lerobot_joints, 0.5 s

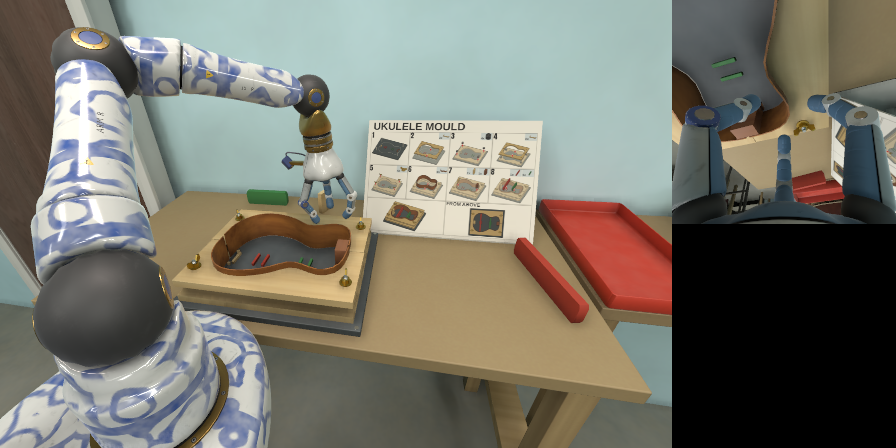R joints -40 52 -80 104 52 68 -10, 503 -119 118, 3 -10 -99, 71 -70 9, 61, tips 0 -39 147, 33 20 146, -33 19 146. Torso joints 501. Base. Camera -117 -280 463, 84 20 -51, 21 -98 -4
{"j1.pos": -40.1, "j2.pos": 52.5, "j3.pos": -79.6, "j4.pos": 103.9, "j5.pos": 52.3, "j6.pos": 68.0, "j7.pos": -9.8, "grip.pos": 43, "thumb_x.pos": 0.0, "thumb_y.pos": -38.6, "thumb_z.pos": 146.7, "index_x.pos": 33.0, "index_y.pos": 19.6, "index_z.pos": 146.1, "middle_x.pos": -33.0, "middle_y.pos": 19.5, "middle_z.pos": 146.4, "t1.pos": 500.5, "forward.pos": 0.0, "left.pos": 0.0, "turn_left.pos": 0.0}

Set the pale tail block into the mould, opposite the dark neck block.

{"j1.pos": -28.2, "j2.pos": 50.9, "j3.pos": -66.2, "j4.pos": 88.9, "j5.pos": 50.8, "j6.pos": 70.8, "j7.pos": -39.0, "grip.pos": 43, "thumb_x.pos": 0.0, "thumb_y.pos": -39.0, "thumb_z.pos": 146.0, "index_x.pos": 33.4, "index_y.pos": 19.9, "index_z.pos": 146.1, "middle_x.pos": -33.4, "middle_y.pos": 19.8, "middle_z.pos": 146.4, "t1.pos": 500.1, "forward.pos": 0.0, "left.pos": 0.0, "turn_left.pos": 0.0}
